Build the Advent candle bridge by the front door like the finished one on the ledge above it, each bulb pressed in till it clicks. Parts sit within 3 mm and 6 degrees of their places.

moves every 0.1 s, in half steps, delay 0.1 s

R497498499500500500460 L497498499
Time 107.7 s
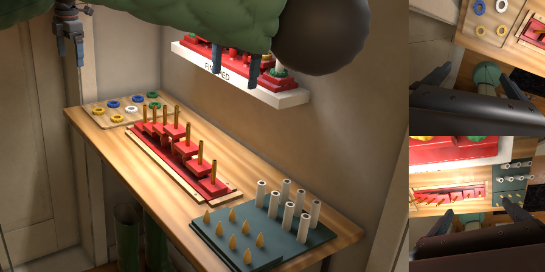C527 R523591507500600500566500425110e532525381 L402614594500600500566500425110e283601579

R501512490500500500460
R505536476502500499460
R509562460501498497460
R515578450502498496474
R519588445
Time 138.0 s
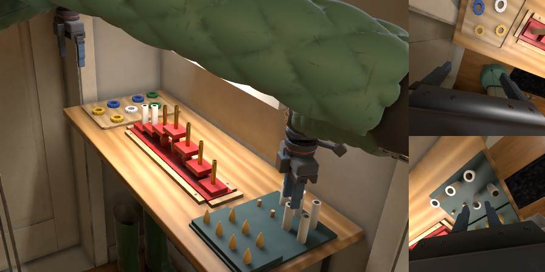C527 R558646462500600500520500402035e553535348 L402614593499600500566500425110e290594547

R497536499
R497532499
R497524499
R497514499
R497504499
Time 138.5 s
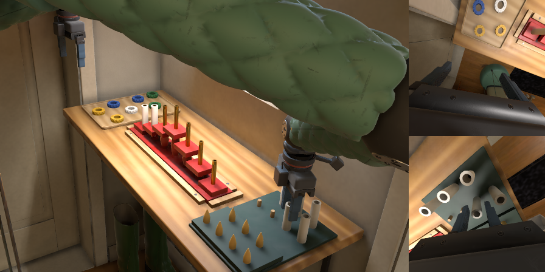C527 R558655462500600500520500402035e553539351 L403614593499600500566500425110e290594547

hold
R497496499499500498483
hold
R498496501500500500500
hold
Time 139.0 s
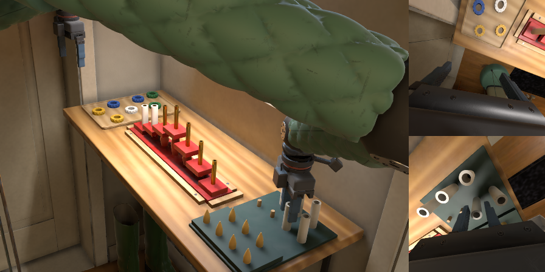C527 R557655462500600500520500402019e553539351 L402614593499600500566500425110e290594547

R497494499500500500497
R497480499
R497462499
R497444499500500500508
R492434502
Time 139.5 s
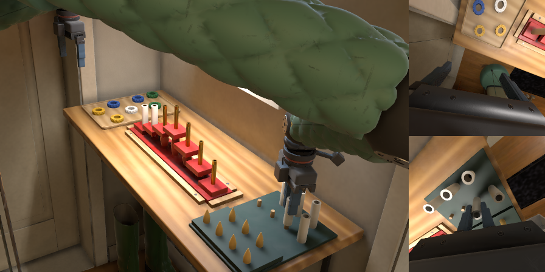C527 R557648462500600500520500402019e554536349 L403614593499600500566500425110e290594547

R474426519
R454428540
R433440559
R421456568e512516562
R418468570
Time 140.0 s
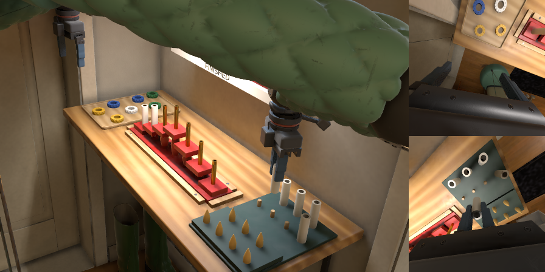C527 R545633473500600500520500402019e556535355 L402614593499600500566500425110e290594547

R415472572
R415476569501500502500
R414476570499500503500
R415478569500500504500
R415478572500500504500
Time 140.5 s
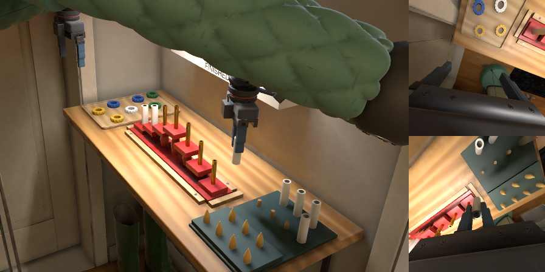C527 R522627493498600499520500402019e556543374 L402614593499600500566500425110e290594547

R416478571500500504500
R415476572499500505500e491526602
R416476571499500505500
R415476572500500507500
R417478573500500507500
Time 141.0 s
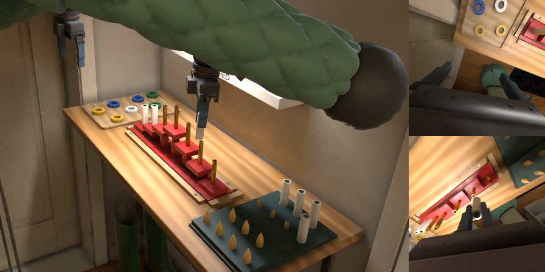C527 R500621513493600498520500402019e554549399 L402614594499600500566500425110e290594547

R421478575500500507500
R427480578
R433480584502500499500
R448482590501500495500
R462484595503500489500
